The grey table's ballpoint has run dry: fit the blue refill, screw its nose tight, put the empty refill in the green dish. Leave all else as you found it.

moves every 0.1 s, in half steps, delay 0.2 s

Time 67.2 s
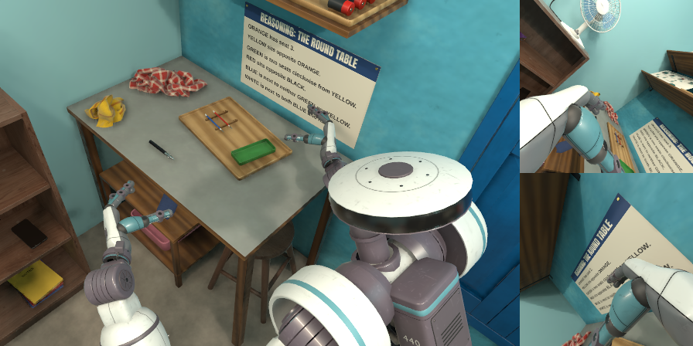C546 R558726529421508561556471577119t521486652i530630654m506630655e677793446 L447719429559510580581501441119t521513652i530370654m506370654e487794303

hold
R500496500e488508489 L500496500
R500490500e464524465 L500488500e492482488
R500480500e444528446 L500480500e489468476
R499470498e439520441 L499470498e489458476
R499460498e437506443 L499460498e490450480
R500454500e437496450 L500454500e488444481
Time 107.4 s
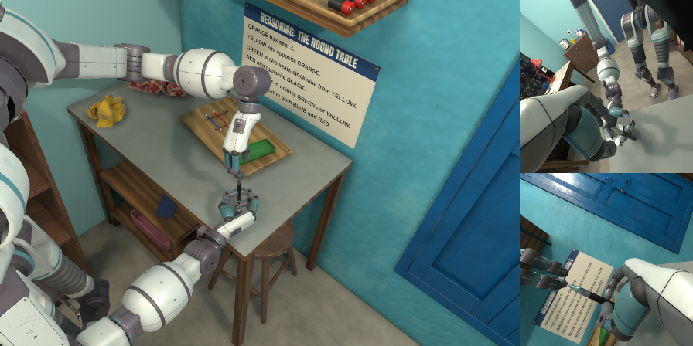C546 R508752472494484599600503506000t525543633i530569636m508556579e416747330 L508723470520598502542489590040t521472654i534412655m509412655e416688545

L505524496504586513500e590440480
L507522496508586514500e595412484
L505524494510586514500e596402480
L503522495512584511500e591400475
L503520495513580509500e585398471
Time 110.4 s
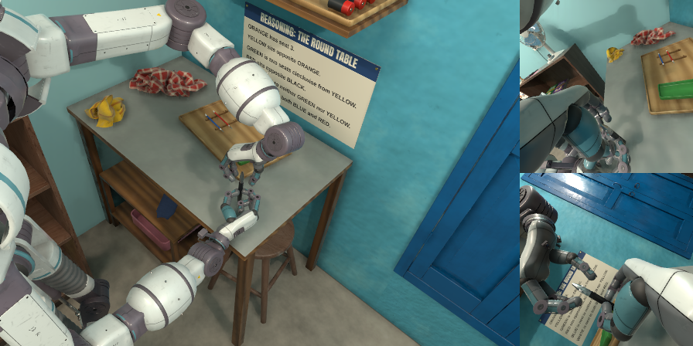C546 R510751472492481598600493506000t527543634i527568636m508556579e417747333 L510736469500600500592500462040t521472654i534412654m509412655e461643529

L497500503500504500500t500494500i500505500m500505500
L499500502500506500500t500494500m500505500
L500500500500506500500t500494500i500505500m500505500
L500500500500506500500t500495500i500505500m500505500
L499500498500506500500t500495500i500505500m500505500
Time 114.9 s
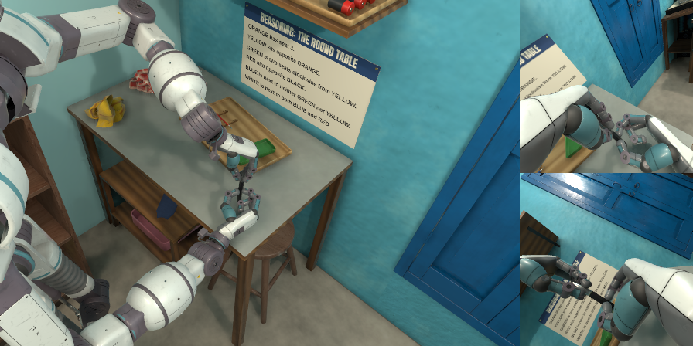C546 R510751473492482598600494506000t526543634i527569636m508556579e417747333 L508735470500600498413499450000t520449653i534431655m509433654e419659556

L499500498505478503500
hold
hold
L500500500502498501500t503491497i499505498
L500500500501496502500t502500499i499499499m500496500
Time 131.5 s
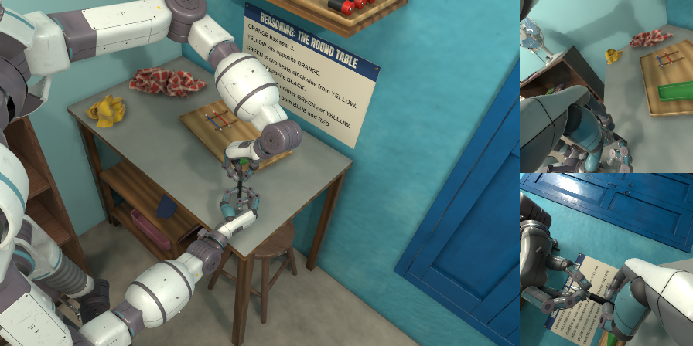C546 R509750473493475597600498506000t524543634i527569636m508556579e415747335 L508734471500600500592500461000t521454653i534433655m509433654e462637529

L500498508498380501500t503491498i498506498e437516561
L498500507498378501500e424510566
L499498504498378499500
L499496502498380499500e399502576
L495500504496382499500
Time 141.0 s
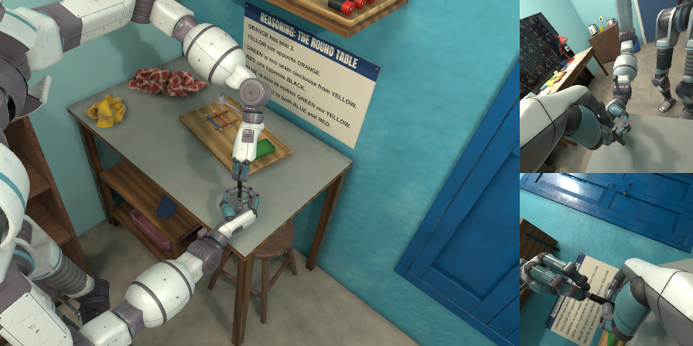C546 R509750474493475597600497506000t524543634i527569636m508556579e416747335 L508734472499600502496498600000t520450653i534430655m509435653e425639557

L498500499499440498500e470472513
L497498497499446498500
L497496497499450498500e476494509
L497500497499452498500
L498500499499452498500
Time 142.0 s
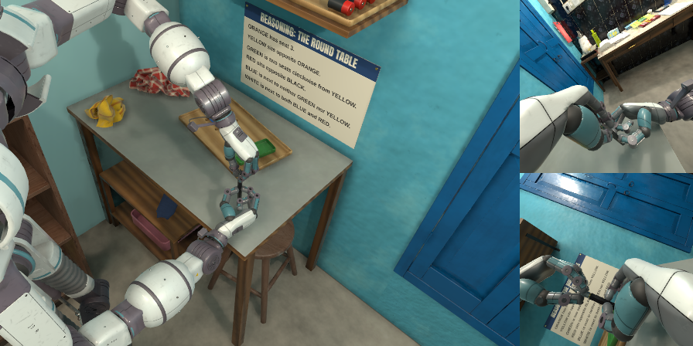C546 R509749474493475597600497506000t524543634i527568636m508556579e415747335 L507734472499600500410499544000t520450653i534429655m509435653e411638563

L501498496501410498500
L503496495502400499500e574542461
L503498495502390499500
L505500494504384501500e609552432
L500502494504410501500
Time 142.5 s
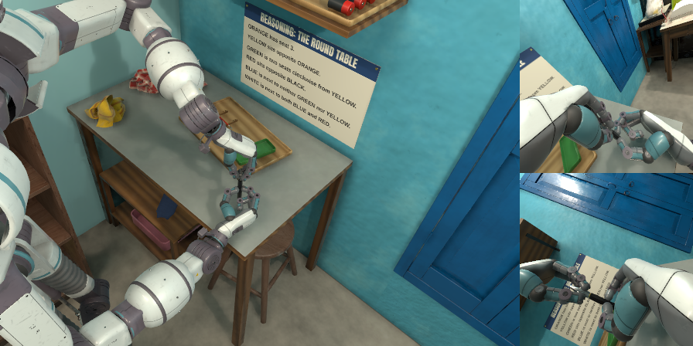C546 R509749474493475597600497506000t525543634i527569636m508556579e416747335 L507734471499600498404499471000t521451653i534429655m509435653e419649558

L501498496506458500500
hold
hold
hold
hold
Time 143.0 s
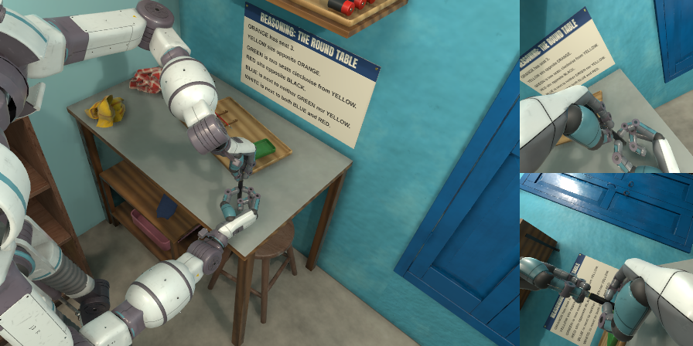C546 R509749473493475597600498506000t525543634i527569636m508556579e416747335 L507734470500600500438500422000t521451653i534429655m509435653e434657548

hold
L502500499
L502498499500498500500
hold
hold
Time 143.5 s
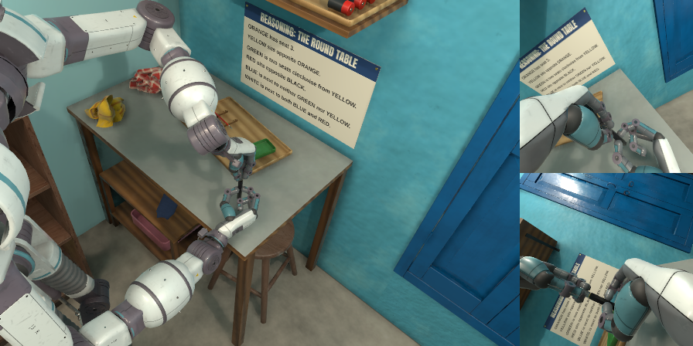C546 R509750473493475597600498506000t525543634i527569636m508556579e416747335 L507734470500600500438500422000t521451653i534429655m509435653e435657548

Lm500499500
L500500500500498500500t502496499i499504499
L500500500500496500500t500501500i500499500m500501500
L500500500500496500500m500499500
L500500500500494500500
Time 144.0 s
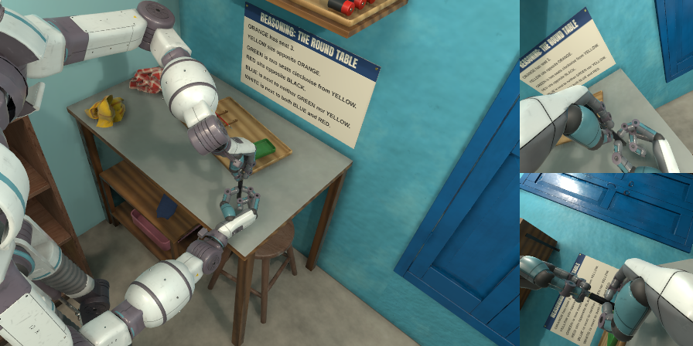C546 R509749473493475597600498506000t525543634i527569636m508556579e416747335 L508734470500600500439500421000t521451653i534429655m509435653e435657548

L500500500500494500500t501501500i500499500m500498500
L500500500500496500500t501502500i500499500m500497500
Lt501506500i500495500m500493501
L500500500500502500500t500509500i500491499m500487501
L500500500500506500500t500511500i499489500m500484502
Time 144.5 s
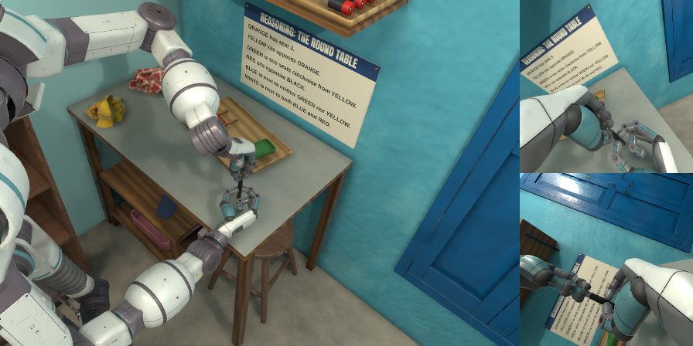C546 R509750473493475597600498506000t525543634i527569636m508556579e415747335 L508734470500600500442500418002t521453653i535427655m509434652e436658547

L500500500500514500500t500512500i499489500m500487501
L499500502500552500500t500509500i499494500e460468533
L499500502500592500500i500498500
L497496505500610500500i500501500e402444564
L495498506498612501500
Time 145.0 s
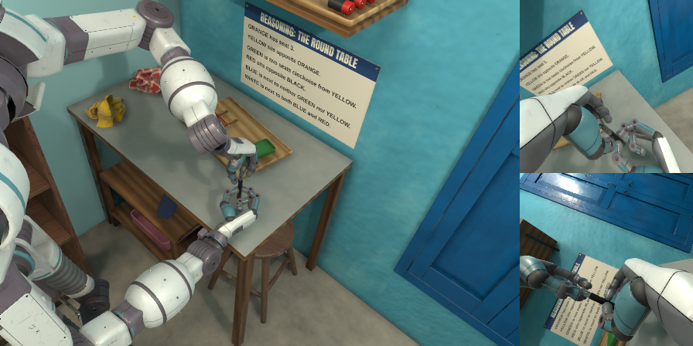C546 R509750473493475597600498506000t525543634i527569636m508556579e415747335 L508734470499600501429500429033t521468653i534413655m509415654e433655550

L500496506496602499500e415452544
L501498504496590499500
L502498501496582499500e464456519
L502498501496572499500
L503496503496564499500
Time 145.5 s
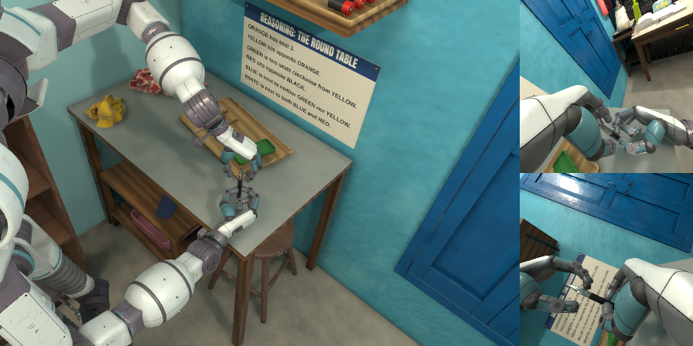C546 R509750474493475597600497506000t525543634i527569636m508556579e415747335 L507734471499600502401499515035t521470653i534414655m509414654e413643561

L502498501496558499500
L504498501496552501500e527450492
L504500501498548501500
L506498500498546501500e528472490
L502500499499546502500
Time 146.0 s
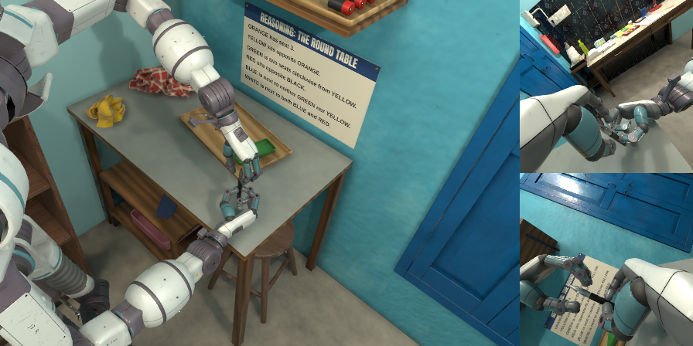C546 R509750474493475597600498506000t525543634i527569636m508556579e415747335 L507734472500600501426499567035t521470653i534414655m509414654e414632562

L502498501501550502500e524508491
L502500501501556502500
L504500499498562501500
L504500499498574501500e545530476
L504500499501588502500
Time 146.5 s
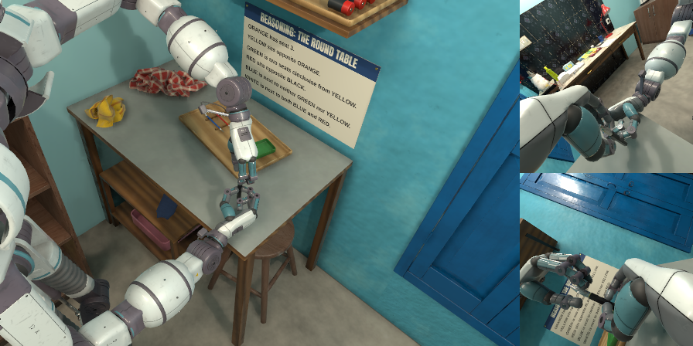C546 R509750474493475597600498506000t525543634i527569636m508556579e415747335 L508734472500600501462499593035t521470653i534414655m509414654e420631560

Rt500511495i502488493 L505500496501600502500e586518452
L503504495503612503500
L505500494502618501500e604506429
L505498494502620501500
L503500495505620503500e596490422
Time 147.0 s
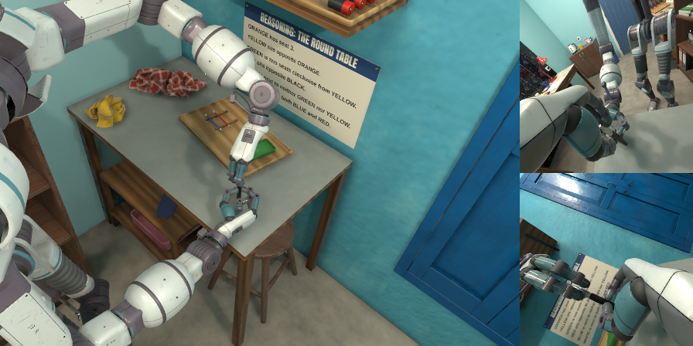C546 R509750474494475597600498506000t525543634i527569636m508556579e415747335 L509734472501600499543500590035t521470653i534414655m509414654e437638550

L498504494505620503500e586484424
L501500496504620501500
L501498496506620498500e556476442
L499500496506594500500
L499498498504548501500
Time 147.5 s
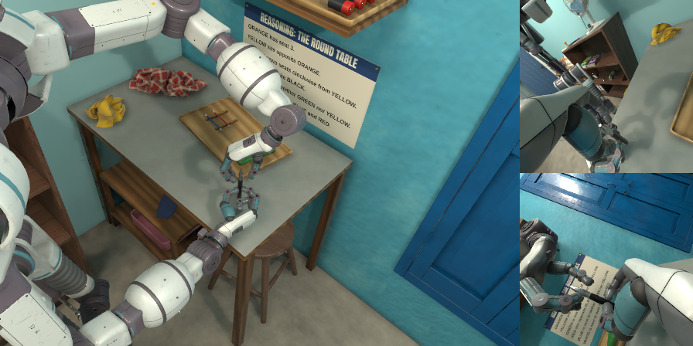C546 R509750473493475597600498506000t525543634i527569636m508556579e415747335 L509734471500600498600500504035t521470653i534414655m509414654e458637533

L500500500504514501500
hold
L500500500502500499500
Lt500496500i500503500m500503500
L498500501500502500500t500495500i500505500m500504500
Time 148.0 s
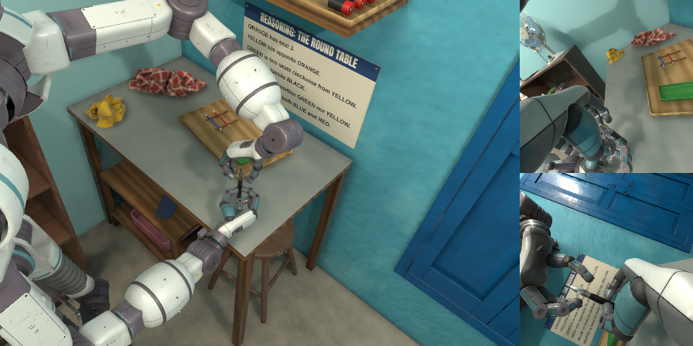C546 R509750474493475597600498506000t525543634i527569636m508556579e415747335 L509734470499600500592500461035t521470653i534414655m509414654e463634528

L497500503500506500500t500495500i500505500m500504500
L499500502500506500500t500496500i500505500m500504500
L501500502500506500500t500496500i500505500m500504500
L500500500500506500500t500496500i500505500m500504500
Lt500496500i500505500m500504500
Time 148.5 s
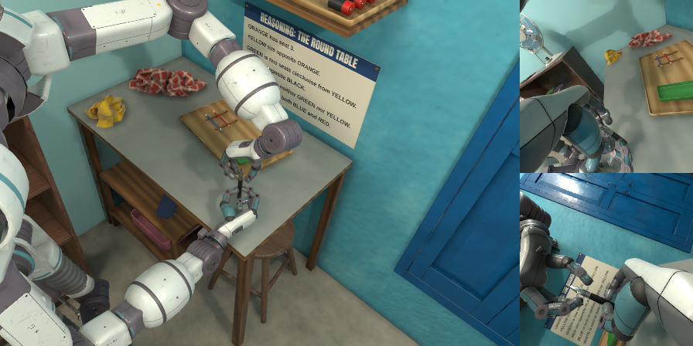C546 R509750473493475597600498506000t525543634i527569636m508556579e415747335 L509734471500600500591500459024t521464653i534420655m509419654e463634528

L500500500500504500500t500496500i500505500m500504500
L500500500500504500500t500496500i500505500m500504500
Lt500496500i500505500m500505500
Lt500496500i500506500m500505500
L500500500500498500500t500496500i500506500m500505500
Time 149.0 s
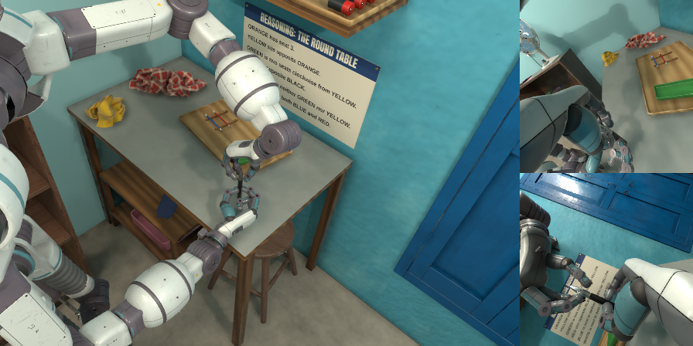C546 R509750473493475597600498506000t525543634i527569636m508556579e415747335 L509734471500600500589500455011t522458653i534428655m509425654e463634528

L500500500500496500500t500496500i500501500m500505500
L500500500500494500500t499500500m500505500
L500500500500494500500t500498499i499503499m500500499
L500500500500494500500t500495498i499506498m500501498
L501500502500470500500t501492498i499507499e495500506
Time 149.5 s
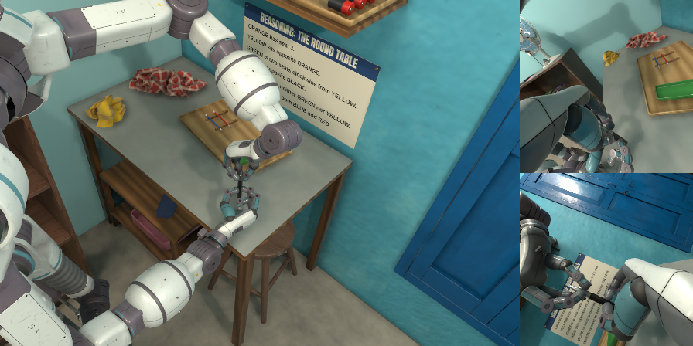C546 R509750473493475597600498506000t524543633i527569636m508556579e415747335 L509734471500600500590500457003t521455654i534431655m509432655e463634528

L501498502500428500500i499506498m500502499
L503498503500398500500e464518540
L502498506498388501500t501493498m500503499
L500496508498386501500t502492497e435514561
L500494506498384499500t502491497i498505498m500504498e422506567
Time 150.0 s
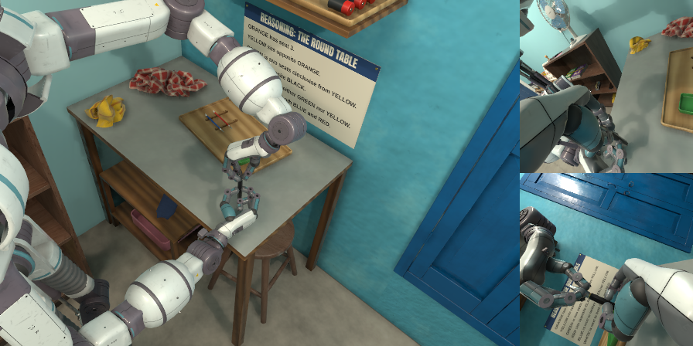C546 R509750473493475597600498506000t524543633i527569636m508556579e416747335 L509734471500600501600500501000t521454653i534434655m509431654e459636532

L499494504498384499500
L497498503498384499500i498506498e405502572
L497498505498386499500i499506498
L499494502495388497500e402484562
L499494502495396497500
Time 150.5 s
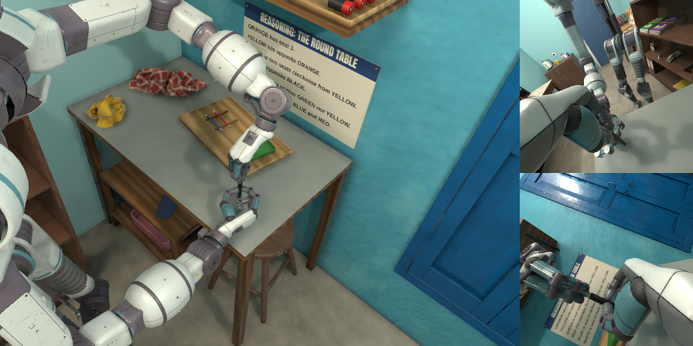C546 R509750473493475597600498506000t524543633i527569636m508556579e416747335 L509734472499600502550498587000t521453653i534434655m509432654e440638548

L498494501497412497500e428472538
L498494499497424497500
L499496496497436497500
L499498498499446496500e479464508
L499496498499450496500e483470507
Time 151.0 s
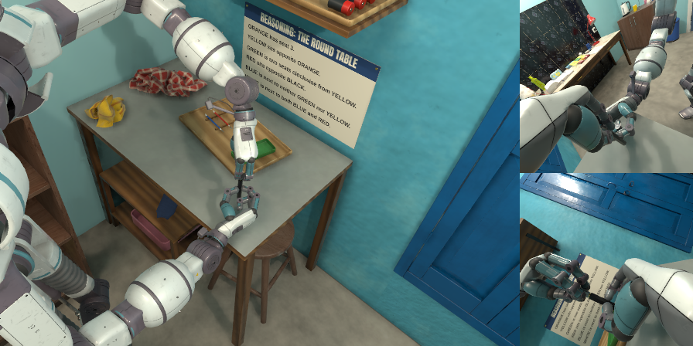C546 R509749474493475597600497506000t524543634i527569636m508556579e416747335 L508733472498600501466498594000t521453653i534434655m509432654e421632559

L499494498499452498500e476498509
L496500499500454500500e469532513
L498496501499452498500e460556514
L498498501499446498500e462566511
L498496501501440498500
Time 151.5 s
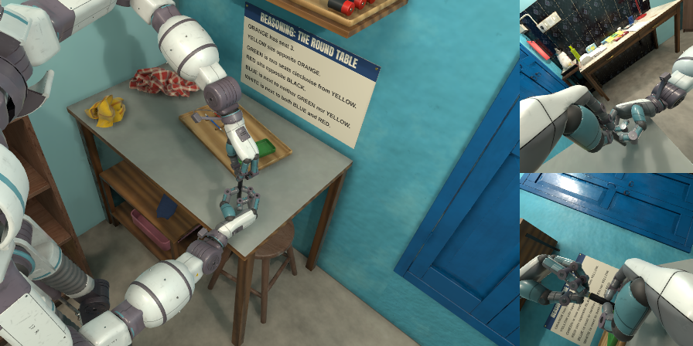C546 R509749473493475597600497506000t524543634i527569636m508556579e416747335 L508733472499600500427499569000t521453653i534434655m509432654e415630561

L499496498501434498500
L501496498501428498500
L501498498502420499500
L499500498502412499500e551542475
L499502496504400499500
